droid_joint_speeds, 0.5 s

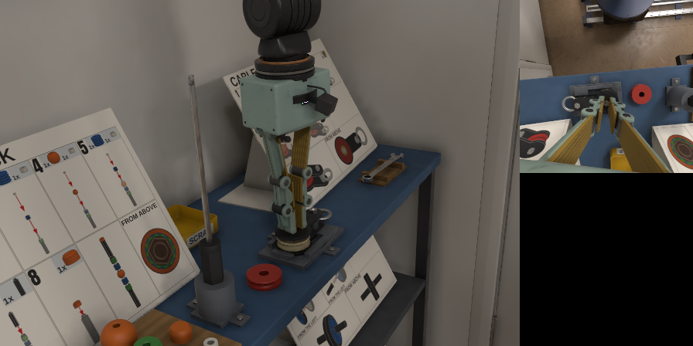R joints 17 41 111 0 28 -4, 721 -207 69, 0 0 -100, 23 97 0, 12. Torso joints 47. Camera 272 506 495, 54 -75 -38, -83 -56 -7

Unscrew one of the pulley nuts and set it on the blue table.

[0.00, 0.00, 0.00, 0.00, 0.00, -1.54, 1.00, 0.000]
